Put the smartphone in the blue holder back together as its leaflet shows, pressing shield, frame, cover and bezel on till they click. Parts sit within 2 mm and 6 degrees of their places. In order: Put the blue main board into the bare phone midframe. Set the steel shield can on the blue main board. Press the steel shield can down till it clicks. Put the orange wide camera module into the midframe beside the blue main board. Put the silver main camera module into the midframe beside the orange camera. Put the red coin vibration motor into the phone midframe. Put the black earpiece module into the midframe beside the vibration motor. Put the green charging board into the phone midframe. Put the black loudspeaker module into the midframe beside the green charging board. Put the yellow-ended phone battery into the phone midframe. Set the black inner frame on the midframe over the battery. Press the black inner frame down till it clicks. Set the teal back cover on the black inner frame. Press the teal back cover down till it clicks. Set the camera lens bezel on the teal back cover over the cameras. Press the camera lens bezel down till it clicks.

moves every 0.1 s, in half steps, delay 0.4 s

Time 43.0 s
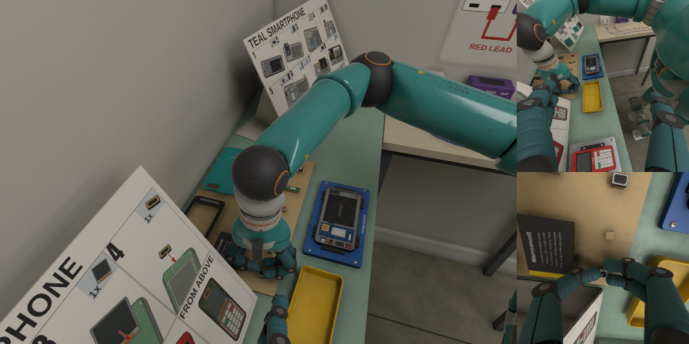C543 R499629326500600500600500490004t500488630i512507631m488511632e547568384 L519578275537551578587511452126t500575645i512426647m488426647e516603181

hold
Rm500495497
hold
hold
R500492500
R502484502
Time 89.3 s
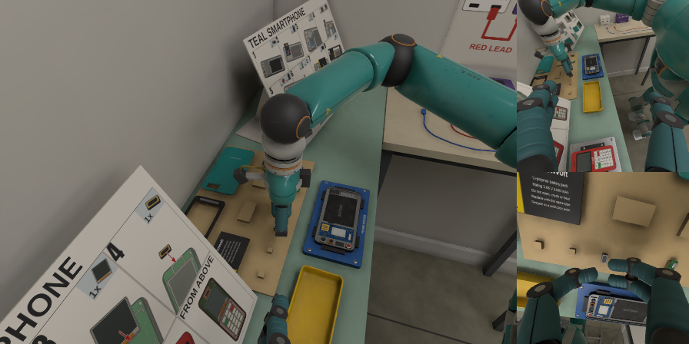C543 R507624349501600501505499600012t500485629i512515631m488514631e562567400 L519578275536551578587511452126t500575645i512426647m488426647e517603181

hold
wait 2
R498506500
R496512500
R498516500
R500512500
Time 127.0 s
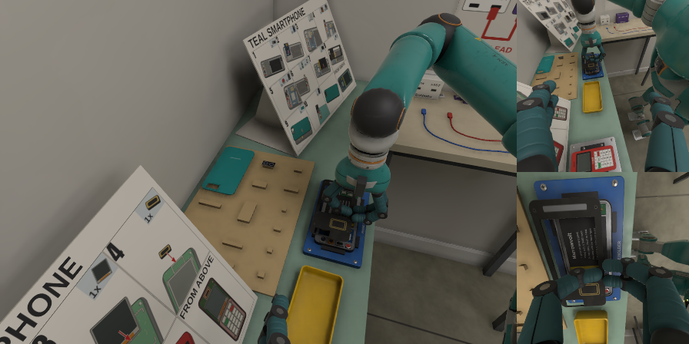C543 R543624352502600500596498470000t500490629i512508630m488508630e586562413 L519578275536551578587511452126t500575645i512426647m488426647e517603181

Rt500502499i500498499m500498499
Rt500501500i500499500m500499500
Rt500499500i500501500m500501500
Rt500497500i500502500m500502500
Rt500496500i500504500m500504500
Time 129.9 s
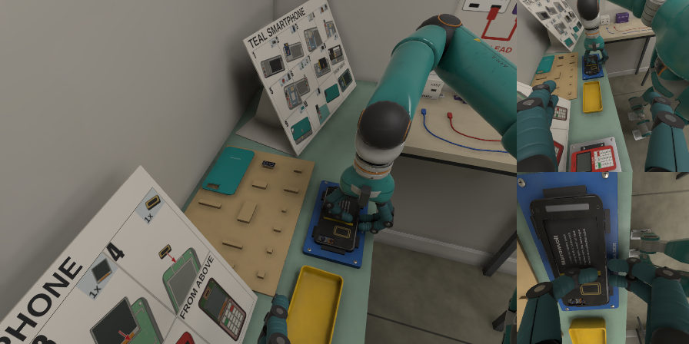C543 R545628351500600500595500468012t500485629i512514631m488514631e586562414 L519578275537551578587511452126t500575645i512426647m488426647e516603181

Rt500499500i500498499m500498499
Rt500500499i500497498m500497499
hold
Rt500501499i500496498m500497499
hold
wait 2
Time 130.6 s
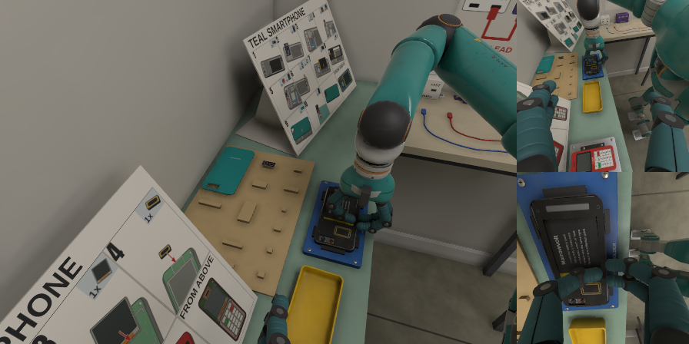C543 R545628351500600500595500468003t500490629i512511631m488510630e586562414 L519578275536551578587511452126t500575645i512426647m488426647e516603181

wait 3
R498500502500498500500
R500500502500496500500
R500500502500496500500
hold
hold
R498500500
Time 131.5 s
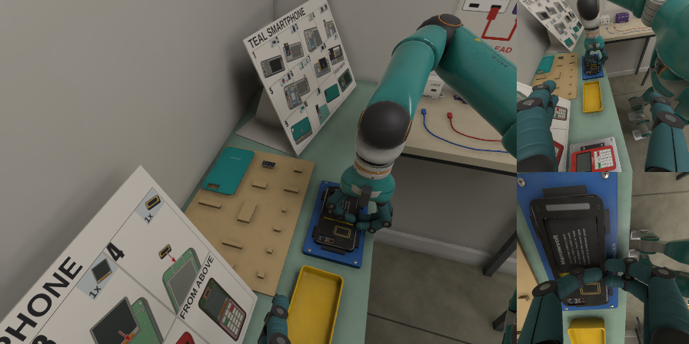C543 R545628351500600500595500469003t500490629i512511631m488509630e586562414 L519578275536551578587511452126t500575645i512426647m488426647e516603181

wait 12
Ri500498499m500499499
Rt500500499i500499500m500499500
Rt500498500i500502500m500502500
Rt500497500i500503500m500503500
R500500500t500496501i500504500m500505500
Rt500496500i500503500
Rt500497500
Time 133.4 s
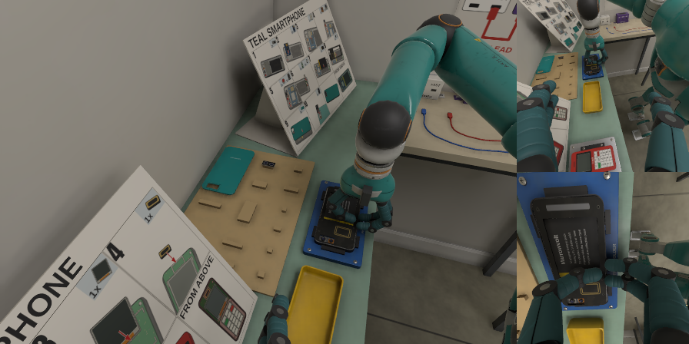C543 R545628351500600500595500470003t500490629i512511631m488509630e587562414 L519578275536551578587511452126t500575645i512426647m488426647e516603181

hold
R500496500i500500499
R500490500
R495486507t500494500i500506499m500506500
R484486520i500506500
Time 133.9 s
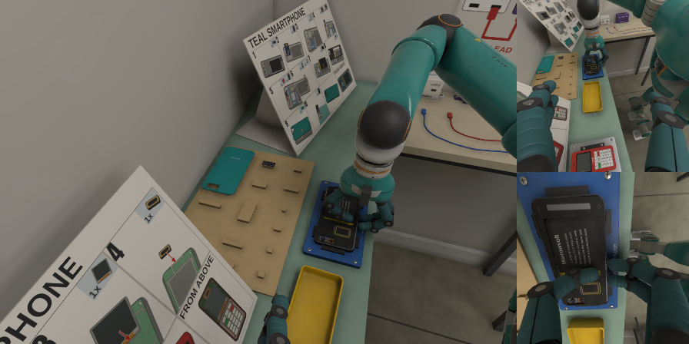C543 R545628351500600500595500470012t500485629i512515631m488514630e587562414 L519578275536551578587511452126t500575645i512426647m488426647e516603181

R473490533
R464494544
R461498548
R461502548
R466506542
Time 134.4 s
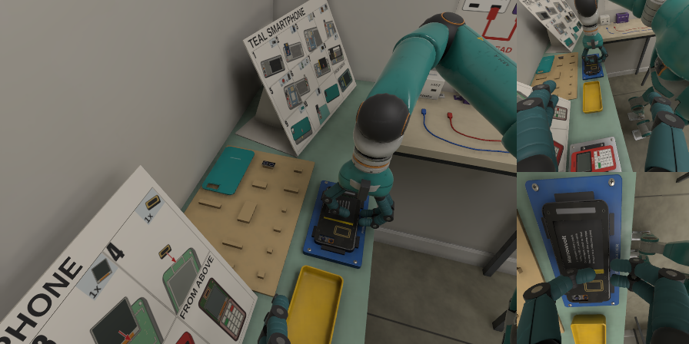C543 R543626353500600500595500470021t500481629i512519630m488518630e588562414 L519578275536551578587511452126t500575645i512426647m488426647e516603181

R473508531
R484508520
hold
hold
hold
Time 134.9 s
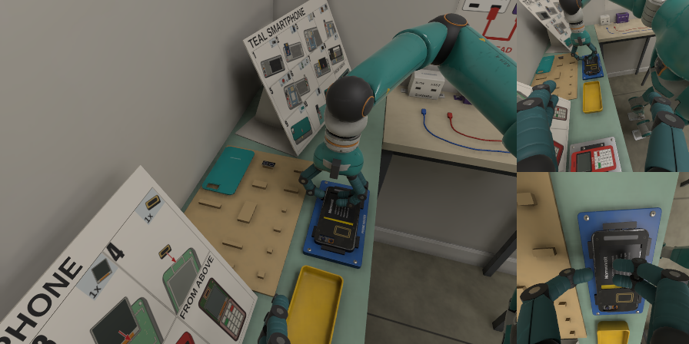C543 R533625365501600500595499470024t500479629i512520631m488520630e590563415 L519578275536551578587511452126t500575645i512426647m488426647e517603181

hold
hold
hold
hold
R498504500
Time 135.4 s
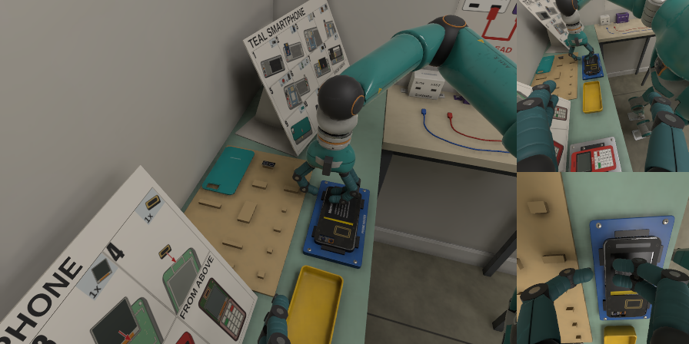C543 R531626368501600500595499470024t500479629i512520631m488520630e590563415 L519578275536551578587511452126t500575645i512426647m488426647e516603181

R498510500
R498510500
R498506500
hold
R496500502
R494500503
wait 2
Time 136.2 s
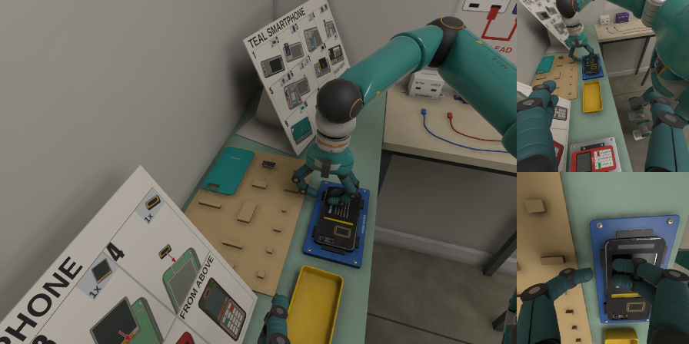C543 R531628368501600500595499470024t500479629i512520631m488520630e589564415 L519578275537551578587511452126t500575645i512426647m488426647e516603181

hold
hold
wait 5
R502498498
R504492498
R506486497t500496500i500504500m500504500
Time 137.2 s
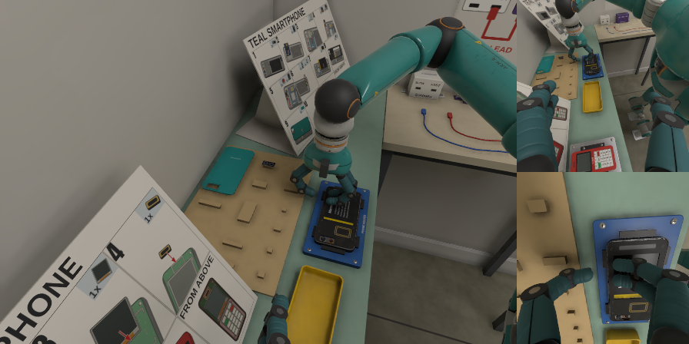C543 R530628368501600500595499470024t500479629i512520631m488520630e589564415 L519578275537551578587511452126t500575645i512426647m488426647e516603181

R511484487t500488501i500511500m500511500
R517486472
R524492459t500493501
R527502453
R522510459e485494494
R515514472t500500499m500501500e490500497
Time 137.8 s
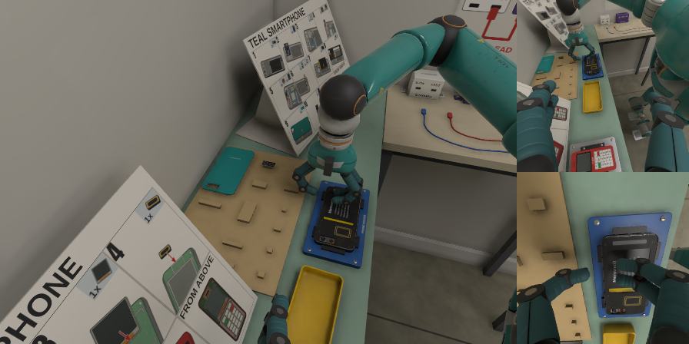C543 R532625366500600500595500470038t500472630i512527631m488526631e589563415 L519578275537551578587511452126t500575645i512426647m488426647e516603181

R508510485e494502499
hold
R500506500
R500510500
R500510500
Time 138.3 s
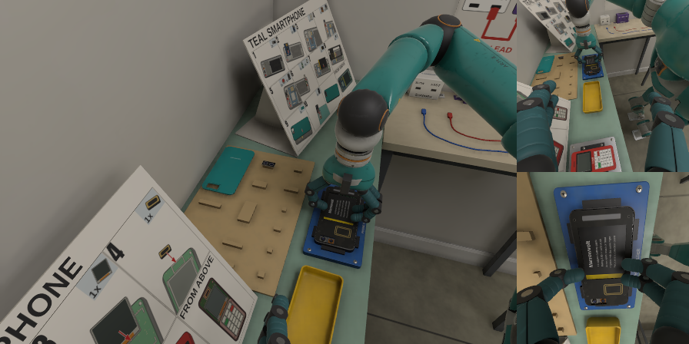C543 R538627356500600500595500470047t500467630i512531631m488531630e586563414 L519578275537551578587511452126t500575645i512426647m488426647e517603181

R500510500
R500514500
R500518500t500500501
R498520502i500501502
R500524502m500500502
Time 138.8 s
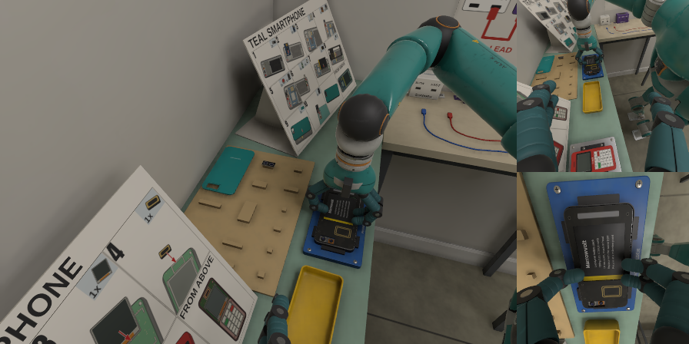C543 R538628356500600500595500470047t500467629i512531630m488531630e586563414 L519578275536551578587511452126t500575645i512426647m488426647e517603181

Rt500500502
Rm500500503
R500514500i500501503
R500504500t500500503
R500496500i500501503m500500503
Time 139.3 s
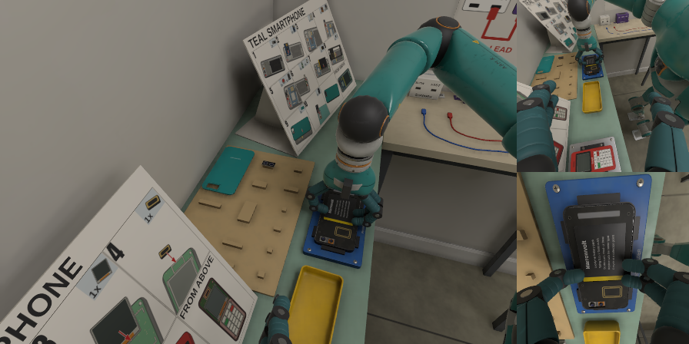C543 R538629356500600500595500470047t500468628i512532629m488532629e586564414 L519578275536551578587511452126t500575645i512426647m488426647e517603181

R500488500t500501501i500500501m500500501
R500482500i500498500m500499500
R500482500t500503499m500498499
R500490502t500507497i500494498m500494498
Rt500500499i500500499m500499499
hold
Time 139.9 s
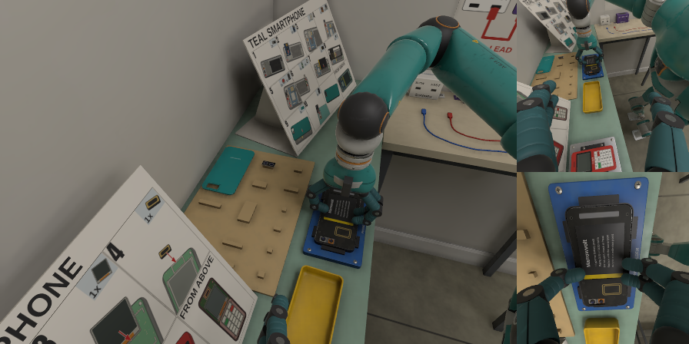C543 R538627356501600500595499470046t500468631i512532632m488531632e586563414 L519578275537551578587511452126t500575645i512426647m488426647e517603181

Ri500502500
hold
hold
hold
R488488503
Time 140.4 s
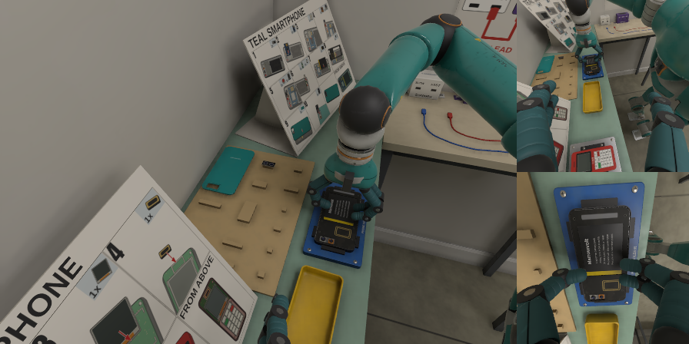C543 R538625356500600500595500470042t500470629i512530630m488529630e586562414 L519578275536551578587511452126t500575645i512426647m488426647e517603181

R473476509t500503500i500497500m500497500
R446476518t500505500i500498500m500498500
R422480526t500503500i500497500m500497500
R407488532t500503499i500498499m500498499e456500481
R401494535t500498500i500500501m500500501
R399500535t500502499i500498499m500498499
R397506535t500499501i500500501m500500501
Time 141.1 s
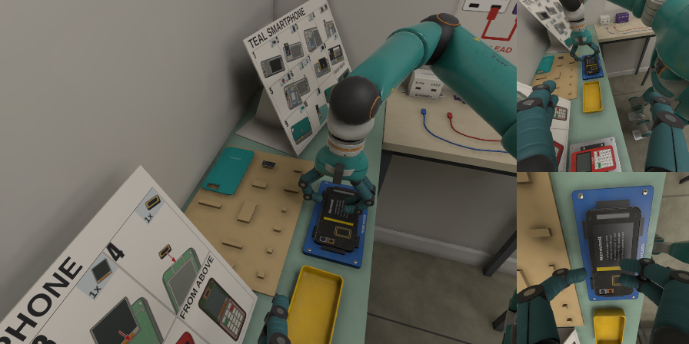C543 R532621358501600500595499470039t500472629i512528630m488528630e584562412 L519578275536551578587511452126t500575645i512426647m488426647e517603181

R397510537
R399514535
R405520532
R417526529
R440528522
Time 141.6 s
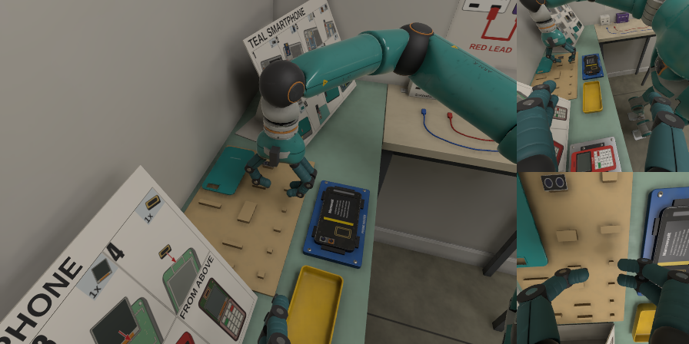C543 R505620367501600500595499470036t500474629i512526630m488526630e569564405 L519578275536551578587511452126t500575645i512426647m488426647e517603181

R465526512
R485516506
hold
hold
hold
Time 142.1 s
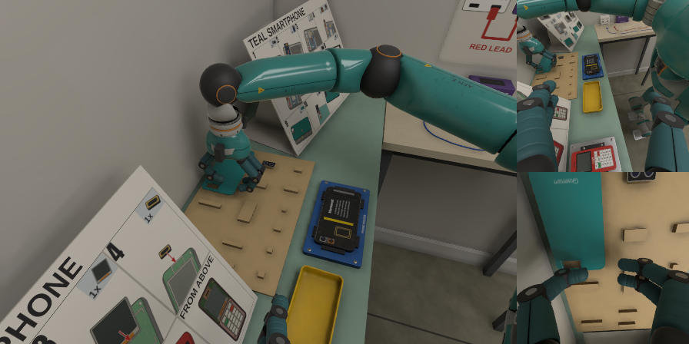C543 R482625375502600500595499470037t500473630i512527631m488527631e554569393 L519578275536551578587511452126t500575645i512426647m488426647e517603181

hold
hold
hold
R498506500
R496512500
R496514500
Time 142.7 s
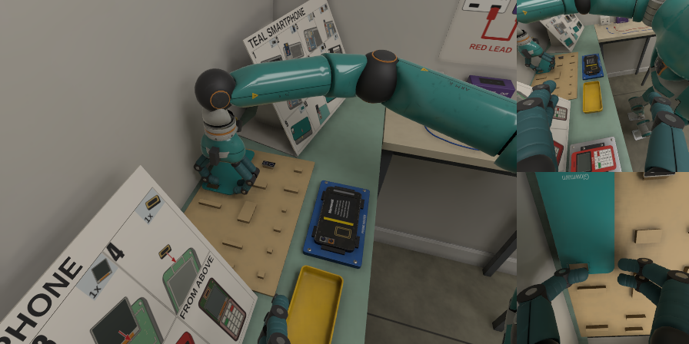C543 R480627376501600501595500470037t500473630i512527631m488527631e553571392 L519578275536551578587511452126t500575645i512426647m488426647e517603181

R498512500
R500508500
hold
hold
Rt500504500i500495500m500495500
Rt500505500
